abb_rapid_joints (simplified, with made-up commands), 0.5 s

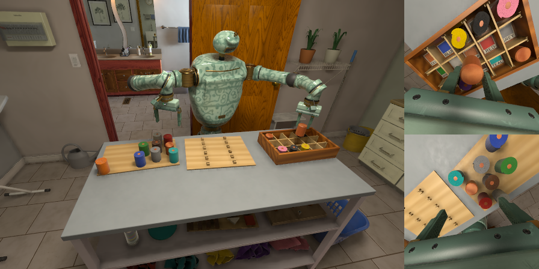R joints 97 89 -72 116 -131 132 -161, 371 -450 1032, -1 0 -100, -65 -76 1, 110. L joints 99 33 -81 67 128 -121 18, 613 250 991, 0 0 -100, -84 -54 0, 46. Torso joints 280. Base. Camera 1213 -654 1492, -77 36 -53, 41 91 2
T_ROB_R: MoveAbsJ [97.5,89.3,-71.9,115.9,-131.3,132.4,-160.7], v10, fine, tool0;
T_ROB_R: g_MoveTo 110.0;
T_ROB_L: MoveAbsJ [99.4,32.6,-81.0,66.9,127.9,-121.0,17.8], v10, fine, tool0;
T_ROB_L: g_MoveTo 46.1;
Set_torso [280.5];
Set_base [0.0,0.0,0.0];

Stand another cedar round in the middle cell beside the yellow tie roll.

T_ROB_L: MoveAbsJ [95.4,33.0,-80.5,67.9,123.2,-116.9,15.8], v80, fine, tool0;
T_ROB_L: g_MoveTo 40.9;
Set_base [-0.1,0.2,0.0];
